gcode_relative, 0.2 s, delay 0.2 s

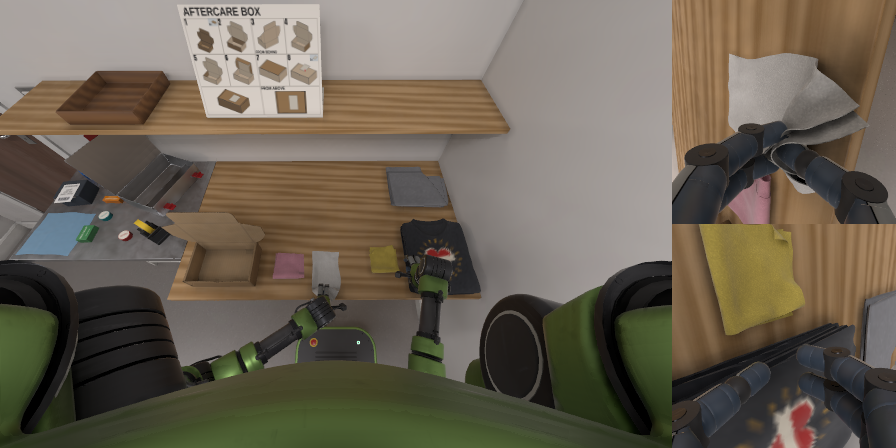R 402 -289 121, 65 0 -76, 76 0 65, 20, tips 0 -19 145, 12 18 146, -12 18 146. L 317 47 54, 73 0 -68, -68 0 -73, 0, tips 0 2 144, 12 -6 148, -12 -9 144. Base. Head 0 60. Camera 97 0 975, 50 0 -87, 0 -100 0

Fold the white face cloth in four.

T1 G91 G1 X0.0 Y0.0 Z0.0 A0.0 B0.0 C0.0 S19.9
T2 G91 G1 X19.1 Y0.4 Z4.1 A-0.1 B4.3 C-0.1 S0.0
